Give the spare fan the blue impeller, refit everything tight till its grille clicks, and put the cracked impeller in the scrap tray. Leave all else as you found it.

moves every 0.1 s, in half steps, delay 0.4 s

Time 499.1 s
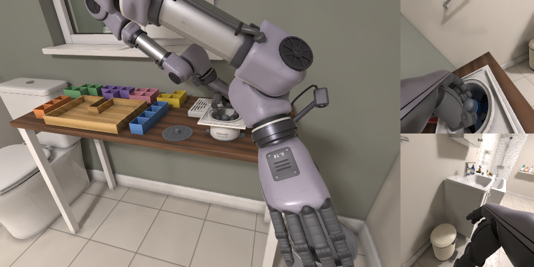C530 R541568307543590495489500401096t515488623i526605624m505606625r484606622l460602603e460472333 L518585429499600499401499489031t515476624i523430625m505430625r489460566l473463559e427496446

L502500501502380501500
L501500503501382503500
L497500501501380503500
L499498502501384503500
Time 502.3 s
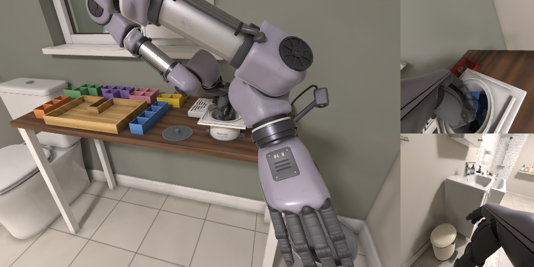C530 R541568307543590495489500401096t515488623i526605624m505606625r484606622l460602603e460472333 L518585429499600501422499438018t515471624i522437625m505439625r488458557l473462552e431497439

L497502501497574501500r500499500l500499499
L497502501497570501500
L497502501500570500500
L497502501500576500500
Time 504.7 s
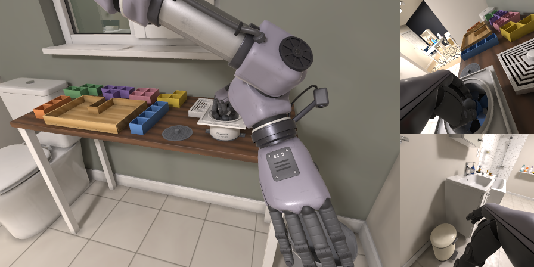C530 R541568307543590495489500401096t515488623i526605624m505606625r484606622l460602603e460472333 L518585429500600499599500510018t516471624i522437625m505439625r488457556l472460551e477494436

L501500503500492500500i500499500
L501500503500484500500t500501500i500499500m500499500
L500500500500470500500t500502500i500497500m500497500
L499502502501438498500t500505500i500496500m500493500r500501503l500501502
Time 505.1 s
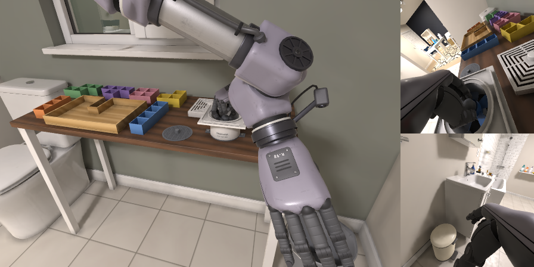C530 R541568307543590495489500401096t515488623i526605624m505606625r484606622l460602603e460472333 L518585429499600500599501511021t516473624i522436625m505438625r488457556l472460551e477494436

L498502499500404500500t500504500i500496500m500492500r500502506l500501504
L497502501500386500500t499501500m500492500r500503507l500501505
L498500499500382500500m500497500r500502506l500501505
L497498496498382499500m500500501l500501504
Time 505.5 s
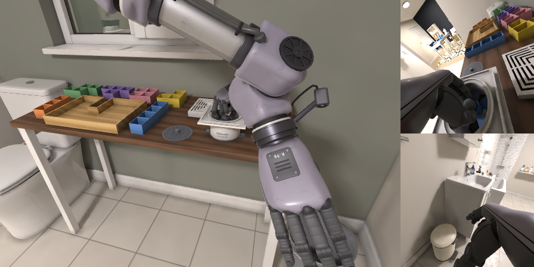C530 R541568307543590495489500401096t515488623i526605624m505606625r484606622l460602603e460472333 L518585430500600500596500528025t516475624i522433625m505436625r488457556l472460551e476494441

L498500495496382498500m500501501r500500502l500501503
L499500497496380498500
L499500497498384499500r500500501
L500498496499388497500l500500501
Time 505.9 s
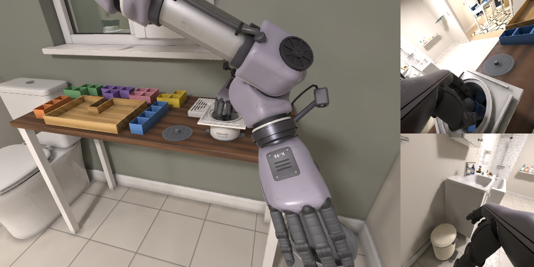C530 R541568307543590495489500401096t515488623i526605624m505606625r484606622l460602603e460472333 L518585430500600502555499583032t515477624i523430625m505429625r489460564l473461556e468494456

L500500496499394497500
L501500498500408496500
L501500498502418496500
L502498496502426496500
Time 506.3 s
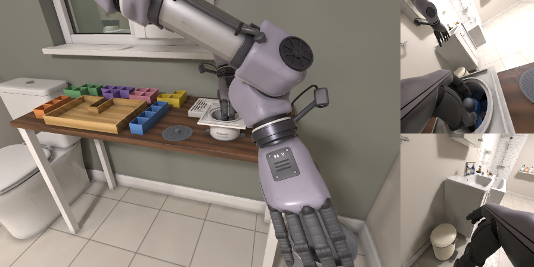C530 R541568307543590495489500401096t515488623i526605624m505606625r484606622l460602603e460472332 L518585430498600501464499593032t515477624i523430625m505430626r489460566l473462559e444493467

L502500496501428498500
L500500496501430498500
L502500496501432498500
L502500496502428496500
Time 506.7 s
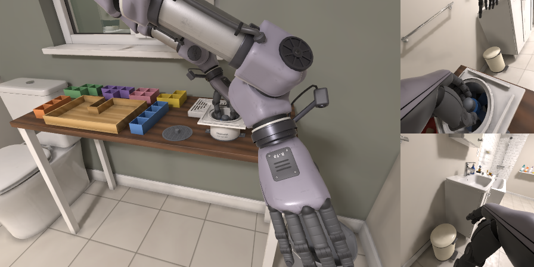C530 R541568307543590495489500401096t515488623i526605624m505606625r484606622l460602603e460472333 L518585429498600500415499553032t515477624i523430625m505430626r489460566l473462560e431494458

L501500498503416499500
L503500499503402499500
L504500500501392498500
L503500499501386498500
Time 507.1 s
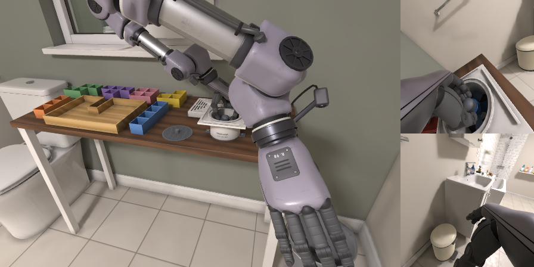C530 R541568307543590495489500401096t515488623i526605624m505606625r484606622l460602603e460472333 L518585429499600499400499505031t515477624i523430625m505430626r489460566l473462560e427495449

L502500501502382501500m500499500
L502498501502380501500
L501498503501382503500
L499500502501384503500m500499500
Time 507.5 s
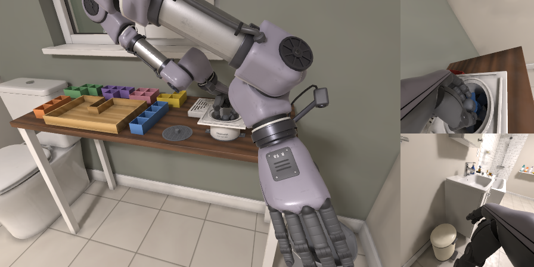C530 R541568307543590495489500401096t515488623i526605624m505606625r484606622l460602603e460472333 L518585429500600499415499447031t515477624i523430625m505431626r489460566l473462560e430497440

L499500502501382503500
L497500501500384504500
L497500501500420504500
L498500499500466504500
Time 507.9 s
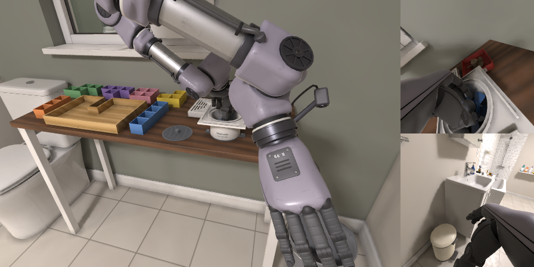C530 R541568307543590495489500401096t515488623i526605624m505606625r484606622l460602603e460472333 L518585430501600499494499400031t515477624i523430625m505431625r489460566l473462560e451498426

hold
hold
Lt500499500i500501500m500501500
L500500500499504502500t500495500i500505500m500505500
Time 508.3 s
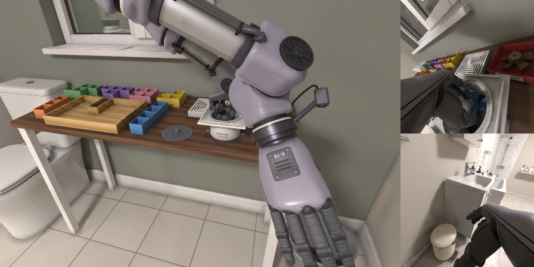C530 R542568307543590495489500401096t515488623i526605624m505606625r484606622l460602603e460472333 L519585430501600500557500418031t515477624i523430625m505430625r489460566l473462560e465496424

Lt500495500
L498500499500506500500t500495500i500505500m500505500
Lt500495500i500505500m500505500
L498500499500506500500t500501500i500505500m500503500
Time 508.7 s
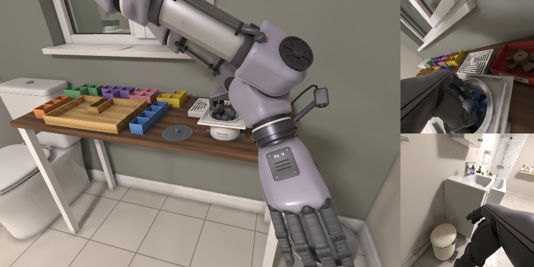C530 R541568307543590495489500401096t515488623i526605624m505606625r484606622l460602603e460472333 L518585430500600500558500418030t515476624i522431625m505431625r489460566l473462560e465496424

L500500500t500498499i500501499m500501499
L500500500498506499500t501488497i500504499m500505498r500500499l500500499
L501500498498508499500t501478493i499508497m500509496r500500497l500500497
L500500500500510500500t502473491i499513496m500513495
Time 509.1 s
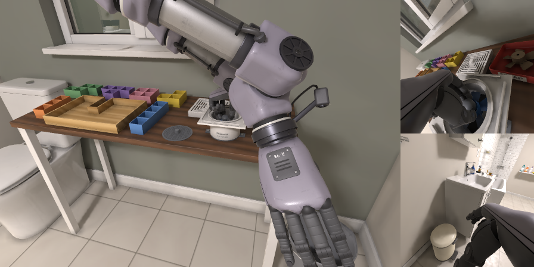C530 R541568307543590495489500401096t515488623i526605624m505606625r484606622l460602603e460472333 L518585430499600500555500416021t515472625i522437626m505436626r489460566l473462560e464497424

L500500500500522500500m500513494r500500497l500500497
L500500500500540500500m500514494r500500497l500500498
L500500500500572500500r500500497l500500498
L500500500499598497500r500500497l500500498
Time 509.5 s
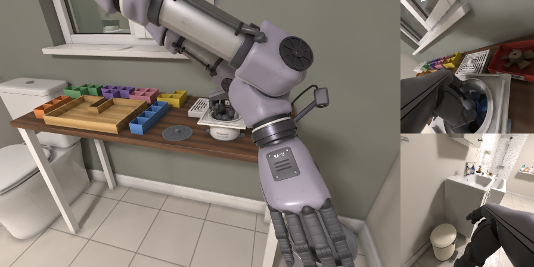C530 R541568307543590495489500401096t515488623i526605624m505606625r484606622l460602603e460472333 L518585430500600499550500414019t516471624i522438625m505436626r489460564l473462558e463497424

L498500499499610497500
L498500499499614497500r500499497l500499498
L498500499498618499500
L498500499498614499500
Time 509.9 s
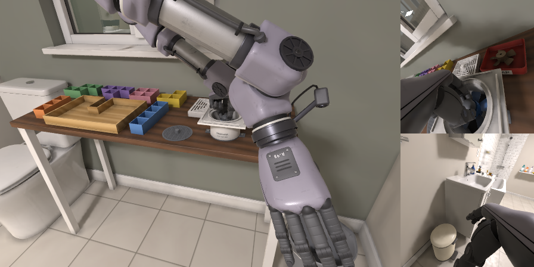C530 R541568307543590495489500401096t515488623i526605624m505606625r484606622l460602603e460472333 L518585429499600500514500401018t515470624i522438625m505436626r489460560l473462555e451498425

L498500499498616499500r500499499l500499498
L498500499498612499500
L497500501496602498500
L497500501496588498500r500499499l500499500
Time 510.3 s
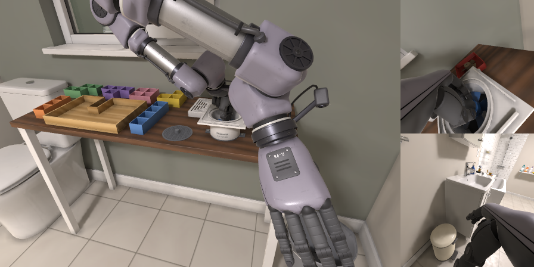C530 R541568307543590495489500401096t515488623i526605624m505606625r484606622l460602603e460472333 L518585429499600500437499422018t515470624i522438625m505436626r488459557l473461553e434498435

L497500501498578499500
L499500502498572499500
L499502502497570501500
L499502502499570502500
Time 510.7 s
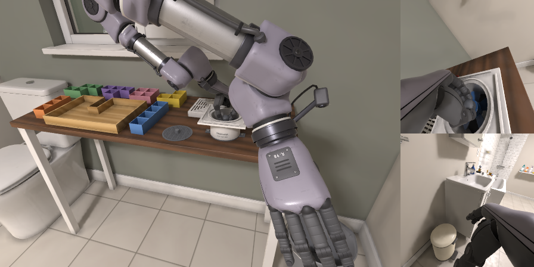C530 R541568307543590495489500401096t515488623i526605624m505606625r484606622l460602603e460472333 L518585429499600501402499479018t516471625i522438625m505436626r488458556l472461551e428496446

L499502502499576502500
L499502502499580502500
L499502502499588502500
L499500502498598504500t500474490
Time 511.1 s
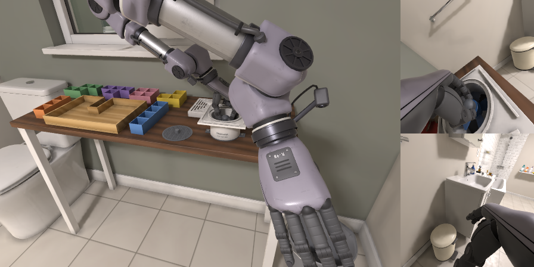C530 R541568307543590495489500401096t515488623i526605624m505606625r484606622l460602603e460472333 L518585429500600500408500538018t516470625i522438625m505437625r488457555l472460551e430494457

L499500502498610504500
L498500504498614504500
L499500502498616504500
L499500502498616504500
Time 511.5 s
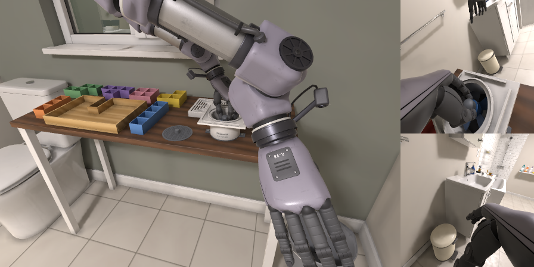C530 R541568307543590495489500401096t515488623i526605624m505606625r484606622l460602603e460472333 L518585429501600501445499583018t516470625i522438625m505437625r488457555l472460551e442493467

L496500503500618504500t497475490
L501500503501616503500
L499500502501618503500
L499500502501618503500
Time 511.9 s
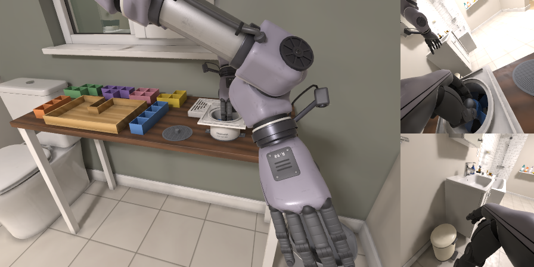C530 R541568307543590495489500401096t515488623i526605624m505606625r484606622l460602603e460472333 L518585429501600500522500597017t518470624i522438625m505438625r488457555l472460551e462493462

L499500502501610503500t493476491i499514495m500511495
L499498502504572502500
L500498500502532501500t489477491
Li500508497m500513495
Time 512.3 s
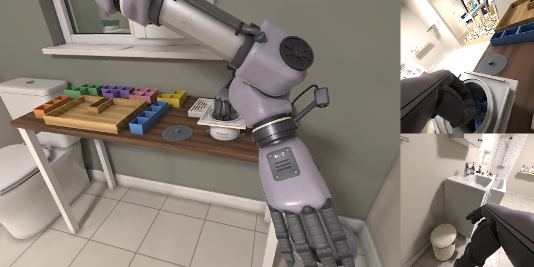C530 R541568307543590495489500401096t515488623i526605624m505606625r484606622l460602603e460472333 L518585430501600499587500550017t521469624i522437626m505438625r488457555l472460551e475494443

L502498492500502500500
Lt495483494i500506498m500510496
Lt498494498i500502499m500504498
L502498492t501500500i500501500m500500499
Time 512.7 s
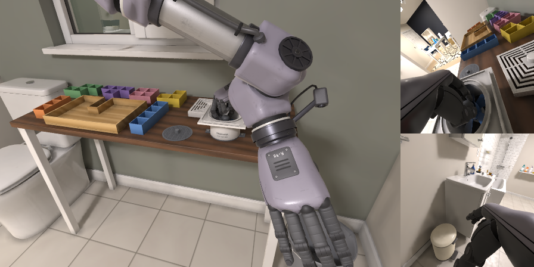C530 R541568307543590495489500401096t515488623i526605624m505606625r484606622l460602603e460472333 L518585431500600499600501510014t519468624i521441624m505438625r488457555l472460551e477494436

Lt500501500i500499500m500499500
hold
Lt498500500m500499500
Lt499502500i500498500m500497500
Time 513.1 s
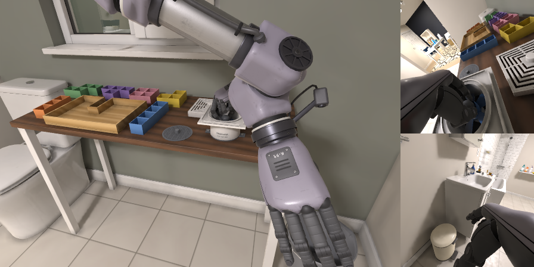C530 R541568307543590495489500401096t515488623i526605624m505606625r484606622l460602603e460472333 L517585431499600500600501510016t521470624i522440624m505437625r488457555l472460551e477494436

Lt497506500i501493500m500495500r500501503l500501502
Lt496506500i501492500r500501505l500501504
Lt496503500r500501506l500501504
Lr500501506l500501504
